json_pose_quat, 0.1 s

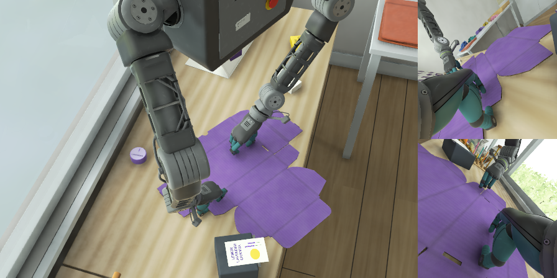R -9 -70 0, 10 8 -99, 12 99 10, 21, tips 16 22 106, 17 72 108, 6 44 74, -10 40 66. L -86 163 2, 7 -13 -99, 12 99 -12, 21, tips 16 -22 106, 17 -72 107, 6 -44 74, -10 -40 66. Base. Camera -701 791 1455, 44 -44 -78, -73 -68 -2
{"right": {"position": [-0.009, -0.070, 0.000], "rotation": [0.050, 0.064, 0.996, 0.045], "gripper": 0.021, "thumb": [0.016, 0.022, 0.106], "index": [0.017, 0.072, 0.108], "middle": [0.006, 0.044, 0.074], "ring": [-0.010, 0.040, 0.066]}, "left": {"position": [-0.086, 0.163, 0.002], "rotation": [0.037, 0.058, 0.996, -0.064], "gripper": 0.021, "thumb": [0.016, -0.022, 0.106], "index": [0.017, -0.072, 0.107], "middle": [0.006, -0.044, 0.074], "ring": [-0.010, -0.040, 0.066]}, "base": [0.000, 0.000, 0.000]}

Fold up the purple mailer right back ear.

{"right": {"position": [-0.008, -0.071, -0.006], "rotation": [0.051, 0.064, 0.995, 0.050], "gripper": 0.024, "thumb": [0.017, 0.019, 0.109]}, "left": {"position": [-0.096, 0.162, -0.003], "rotation": [0.042, 0.063, 0.995, -0.061], "thumb": [0.017, -0.022, 0.106], "index": [0.016, -0.072, 0.107]}}
